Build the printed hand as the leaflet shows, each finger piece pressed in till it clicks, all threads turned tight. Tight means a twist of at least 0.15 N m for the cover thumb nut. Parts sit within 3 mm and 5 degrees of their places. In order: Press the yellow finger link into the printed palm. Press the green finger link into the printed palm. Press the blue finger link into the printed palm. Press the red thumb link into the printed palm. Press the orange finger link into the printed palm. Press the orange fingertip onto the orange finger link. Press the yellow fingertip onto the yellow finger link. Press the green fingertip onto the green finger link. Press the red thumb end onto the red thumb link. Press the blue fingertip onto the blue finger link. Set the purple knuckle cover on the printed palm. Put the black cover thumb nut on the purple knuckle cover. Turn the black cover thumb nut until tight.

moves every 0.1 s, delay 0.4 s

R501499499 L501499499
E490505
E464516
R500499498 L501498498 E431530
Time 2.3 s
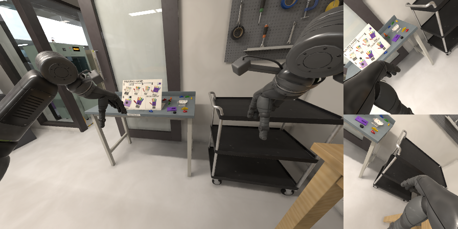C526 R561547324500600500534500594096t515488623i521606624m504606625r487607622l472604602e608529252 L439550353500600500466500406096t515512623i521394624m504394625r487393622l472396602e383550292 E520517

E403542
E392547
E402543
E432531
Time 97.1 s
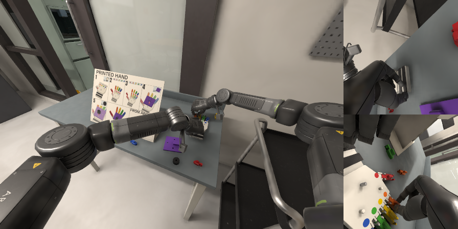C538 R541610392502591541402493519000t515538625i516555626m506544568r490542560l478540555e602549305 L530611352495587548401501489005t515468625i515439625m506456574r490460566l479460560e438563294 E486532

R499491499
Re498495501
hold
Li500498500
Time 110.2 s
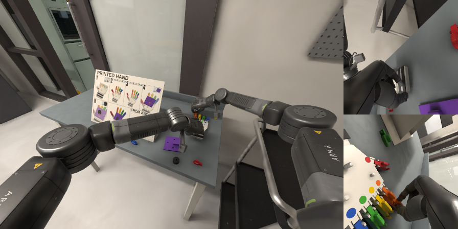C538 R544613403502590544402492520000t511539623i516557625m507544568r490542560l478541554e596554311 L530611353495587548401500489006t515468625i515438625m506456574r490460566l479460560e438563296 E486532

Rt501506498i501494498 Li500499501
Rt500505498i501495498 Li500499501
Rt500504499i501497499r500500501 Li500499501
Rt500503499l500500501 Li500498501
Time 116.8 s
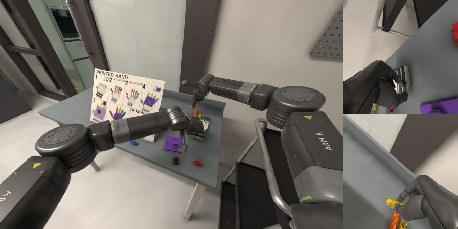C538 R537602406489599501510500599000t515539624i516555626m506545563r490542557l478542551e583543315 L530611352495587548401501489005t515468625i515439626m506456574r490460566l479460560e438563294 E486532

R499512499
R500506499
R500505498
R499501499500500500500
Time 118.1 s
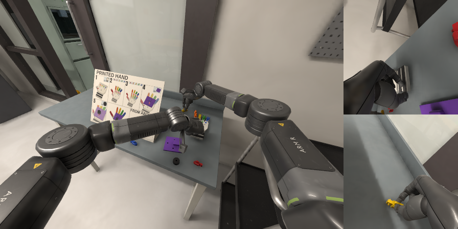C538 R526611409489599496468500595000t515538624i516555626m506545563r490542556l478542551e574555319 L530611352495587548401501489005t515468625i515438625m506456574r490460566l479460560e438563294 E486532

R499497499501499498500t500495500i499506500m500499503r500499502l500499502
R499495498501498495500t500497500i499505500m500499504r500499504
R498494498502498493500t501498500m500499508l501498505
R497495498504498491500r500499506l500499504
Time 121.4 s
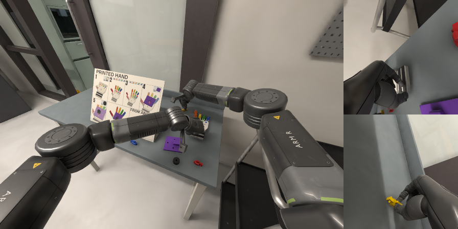C538 R525611409525596511460500592000t515539624i516556625m507544572r490540564l479539558e569547319 L530610352495587548401501489005t515468625i515438625m506456574r490460566l479460560e438563294 E486532

R535495489502468502500m500500497r500501497l500500498
R534500490501467502500
R535500491501467502500m500500497r500501497l500501498e522531490
R530504491501473502500e513529493
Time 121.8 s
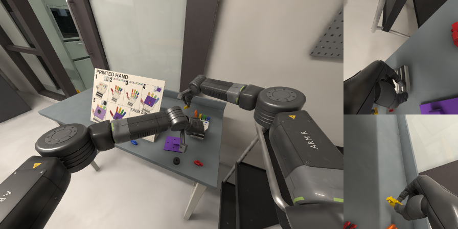C538 R531603407523596516444499583000t515540624i516556625m507544568r490540561l479540555e579545316 L530610352495587548401501489005t515468625i515438625m506456574r490460566l479460560e439563294 E486532

R522509493501482502500m500501498r500501498l500501498
R511507496501491501500
hold
Rm500500499r500502499l500501499
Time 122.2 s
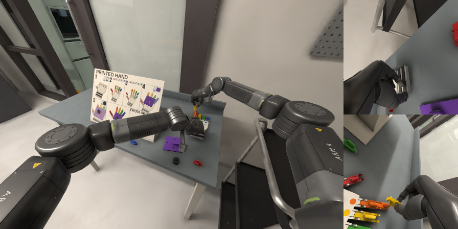C538 R545602404509596526413495549000t515540624i516556625m507544565r490541558l478540553e594554311 L530611352495587548401501489005t515468625i515438625m506456574r490460566l479460560e438563294 E486532

hold
hold
R501500499499498499500
R502502498499497497500
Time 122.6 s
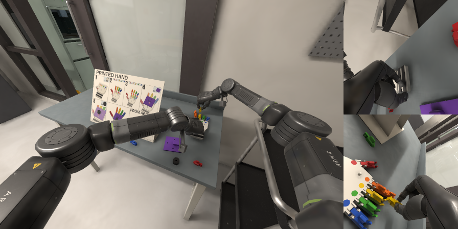C538 R551605402503596528406493534000t515540624i516556625m507545564r490542556l478541551e596560310 L529611352495587548401501489005t515468625i515438625m506456574r490460566l479460560e438563294 E486532

R501503498
R500503497500499499500
R499504497
R499504497
R498504497
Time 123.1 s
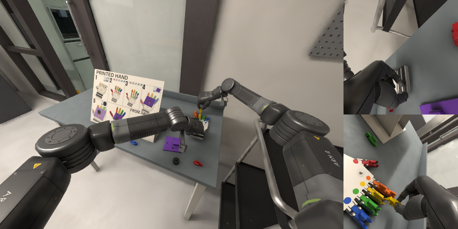C538 R552606402504596528405495532000t515540624i516556625m507545563r490543555l478542550e595560310 L529611352495587548401501489005t515468625i515438625m506456574r490460566l479460560e438563294 E486532

R498504497
R499505498
R500505498
R500504499
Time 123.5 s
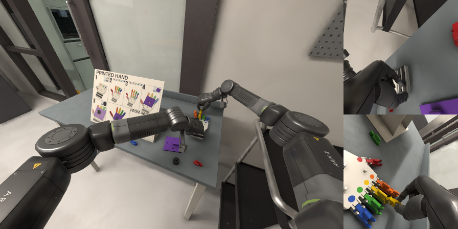C538 R552608402504596527405496531000t515540624i516556625m507545563r490543555l478542550e595560310 L530611352495587548401501489005t515468625i515438625m506456574r490460566l479460560e438563294 E486532

hold
hold
hold
R499502499
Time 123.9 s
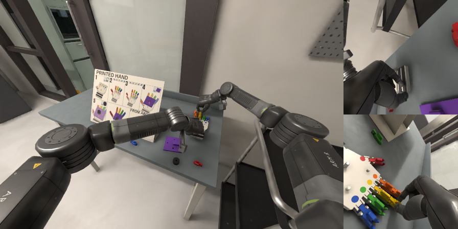C538 R551610401504596528405495531000t515540624i516556625m507545563r490543555l478542550e596562310 L530611352495587548401501489005t515468625i515438625m506456574r490460566l479460560e438563294 E486532

R499507499
R499513498
R500519499
R500519499t502507498i501493498
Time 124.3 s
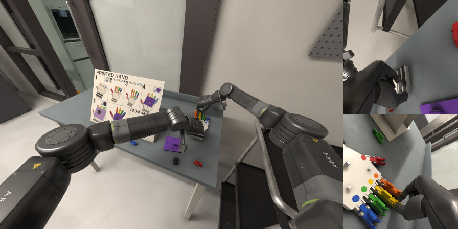C538 R552611401504596527405496531000t515540624i516556625m507545563r490543555l478542550e596562310 L530611352495587548401501489005t515468625i515438625m506456574r490460566l479460560e438563294 E486532

R500517499t502506498i501494498m500500501r499500501l501499501 Li500501501
R501509499498499498500
R501501499m500500502r500499502l501499502 Li500501500
R500495499
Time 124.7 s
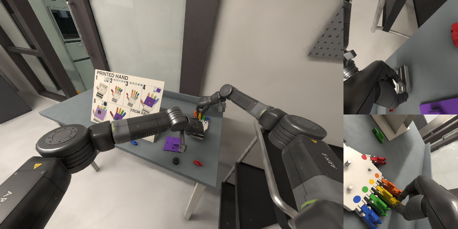C538 R551612402503596529405494531000t514540624i516556625m507545563r490543555l478542550e595564311 L529611353495587548401501489006t515468625i515437626m506456574r490460566l479460560e438563295 E486532

R499492499
R499492499t501507498i501492498 Li500498500
Re501494499
Rt500508498m500500498r500501499l500501499
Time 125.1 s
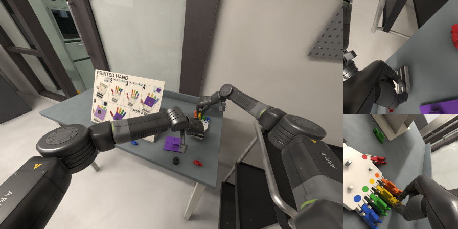C538 R552612402504596528405495530000t514540623i516557625m507545564r490543557l478541552e595563310 L530611352495587548401501489005t515468625i515439626m506456574r490460566l479460560e438563295 E486532

Li500498500
hold
hold
hold
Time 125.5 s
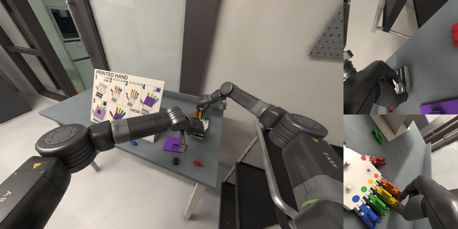C538 R551610401505596528405496530000t515540624i516556625m507545565r490542558l479541553e595561310 L530611352495588548401501489005t515468625i515439625m506456574r490460566l479460560e438563294 E486532

Li500498501
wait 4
R499500499t500507498r500500499l500500499 L495492497499500500500
R499502499t500503499i500497499 L490482495498499500500
R499501498t500499500i500501500r500500501l500500501 L476479488495497500500
R499497497t500499500r500500501l500500501 L462485479491495499500i500501500
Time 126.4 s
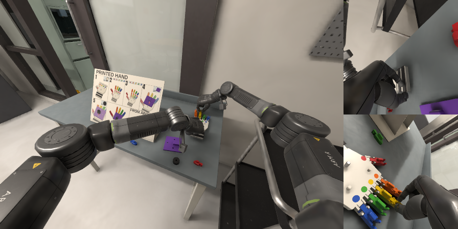C538 R552610401505596528405496530000t514540624i516556625m507545563r490543557l478542552e596561310 L530611352495587548401501489005t515468625i515439625m506456574r490460566l479460560e438563294 E486532

R496488496t500498500i500502500 L454491477488493498500e460494491
R489479493t500498500i500502500 L454496477487493497500e461496489
R475482485500502499500t500495500i499505500m500500501 L456498478487492497500
R461491476499504499500t501495500i500503500m500499505r500499502l500500501 L457498479487492497500
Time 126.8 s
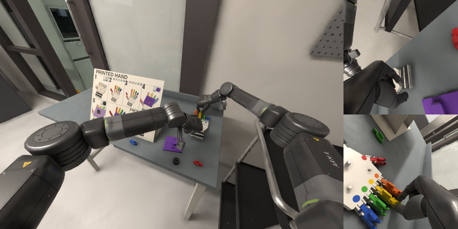C538 R551611401504596527405496530000t514539624i516557626m507545563r490543556l478542551e595561309 L525606349494589545401500487006t515468625i516437626m506456574r490460566l479460560e432560293 E486532

R453496472500504499500i500502500m500499504r500497504l501497503 L459497479487493497500
R452498472500504499500m499499507r500497504l501499503e497490502 L458498479487493497500
R452499471499505499500r500500502l501497504 L455498477487492496500
R451499471499505499500m499500505r500500502 L454498477488493496500
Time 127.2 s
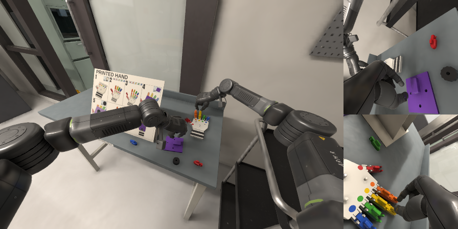C538 R547605398505596528405496531002t514536624i516560626m507545563r490543557l478542552e598558308 L506604340494596528403501477005t515468625i516438626m506456574r490460566l479460560e415558288 E486532

R452499471499504499500r500500502l501499503 L461499481491495497500e471501477
R455501473499504499500m500500502 L472498486494497498500
R466506480r500500502 L486499492
R479512487500502500500m500500501r500500502l500500501 L496499497
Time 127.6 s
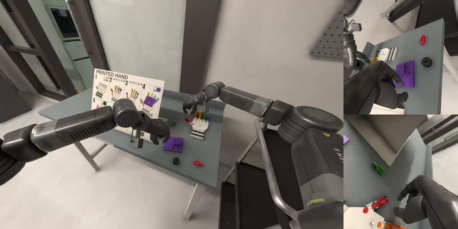C538 R527604386509596526407498538005t515532624i516562626m506543571r490540561l479540555e597554309 L488603330497599510406501466005t515468625i516438626m506456574r490460566l479460560e399560280 E486532

R491514494
R498510498r499500502l500501501
R500507499 L500499499
R500504499r500500501e499499500
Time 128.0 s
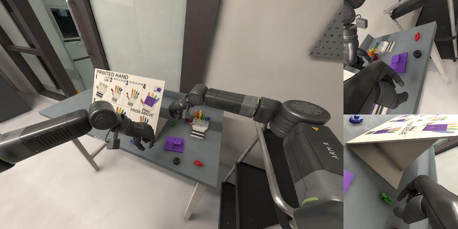C538 R509605376512596525409500542005t515532624i516562626m506543573r491540564l479538558e591552313 L476603324501600500408501461005t515468625i516438626m506456574r490460566l479460560e390560272 E486532

R500501499
hold
hold
hold
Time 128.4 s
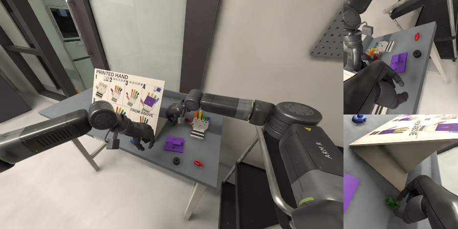C538 R507610375512596525410500543005t515532624i516562626m506543574r490540566l479539559e589554313 L476603324500600500408500461005t515468625i516438626m506456574r490460566l479460560e390560272 E486532

R501499499t500503500i500497500
R502499499t500505500i500495500
R501499499500501500500t500505500i500495500
Rt500505500i500494500
Rt500505500i501494500
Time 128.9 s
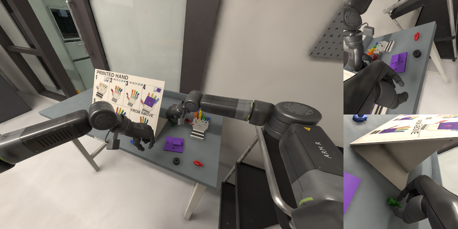C538 R507611375512596525410500543005t515532624i516562626m506543574r490540566l479539559e589554313 L476603324500600500408500461005t515468625i516438626m506456574r490460566l479460560e390560272 E486532

R500498499500499500500t500501499i500497499
R500499499500500500500t501506497i501494497m500500499r500500498l500500499
R501497500t501508497i501493497m500500497r500500497l500500497 L501498499500499500500
R501488500t501509497i501492497 L506493502
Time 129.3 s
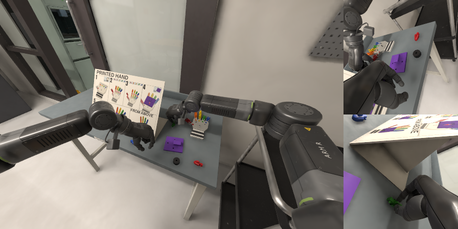C538 R507611375512596525410500544000t515537625i516557626m506543574r490540566l479539559e589554313 L476603324500600500408500461005t515468625i516438626m506456574r490460566l479460560e390560272 E486532

R504477501t501508498m500500497r500500497l501500497 L515488506500499500500
R518476507m500500497r500500497 L529490514500497500500
R533481514500501501500m500500497r500500497l501501498 L541497520500495500500
R543490519500501502500m500500497r500500497l500500498 L546502523500494500500
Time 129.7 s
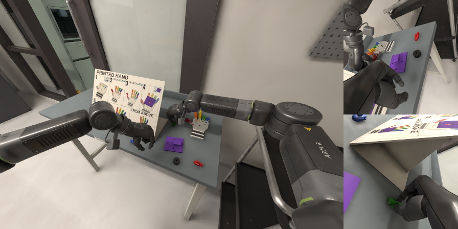C538 R507611375512596525410500544000t515538624i516555625m506543573r490540564l479539558e590554313 L476603324500600500408500461005t515468625i516438626m506456574r490460566l479460560e390560272 E486532

R546496520501500502500t501508497i502491497m500500497l500500498e520503489 L547502523501493500500e543495526
R546499520501500502500m500500497r500501497l500500498e517504489 L546502523501492500500e544494523
R545498520e514505491 L546501523501492500500e547496520
R545498520501500501500m500500497l500501498e511507492 L546501523501493500500e549498517
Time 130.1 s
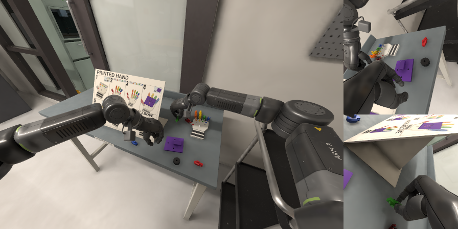C538 R515603379512596525410500545000t515539624i516555626m506544569r491540561l479540555e594551311 L488600330500600499410500457005t515468625i516438626m506456574r490460566l479460560e400559280 E486532

R545499520502500501500m500501498r499501499e509507494 L545502522501493500500e551499514
R545499520502501502500 L545504522501493499500e553501511
R543500519 L542507521501494499500e552503507
R532504514m500501499r500501499l500501500 L530512515501496499500
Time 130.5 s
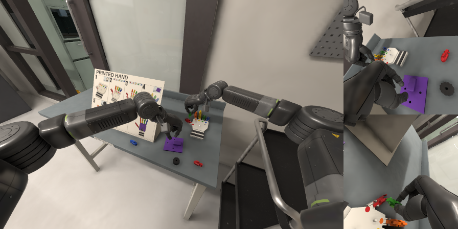C538 R534602387509596526411497545000t515539624i517555626m506544566r491541558l479540553e601553306 L507601340500600499415499447005t515468625i516438626m506456574r490460566l479460560e418557290 E486532

R519508508 L514517507501498500500
R507506503 L503515502
R501501500 L499510500
L499507499
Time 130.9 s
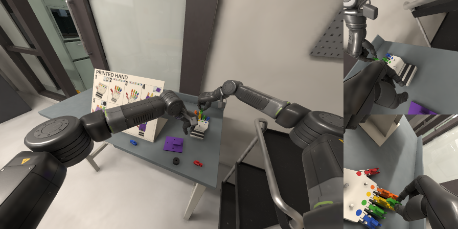C538 R553602396507596527411493545000t515539624i517555626m506545564r490541557l479541551e604556304 L526604350500600499420500440005t515468625i516438626m506456574r490460566l479460560e440557294 E486532

L499505499
L500503499
L499503498
hold
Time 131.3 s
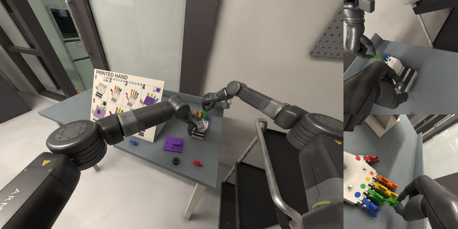C538 R558605399507596527411494545000t515539624i517555626m506545563r490542556l478542551e603558304 L530610352500600500421500438005t515468625i516438626m506456574r490460566l479460560e445560294 E486532

hold
R499501498500501500500t502508498r500501499
R499504497499502500500 Li499498500
R499505497
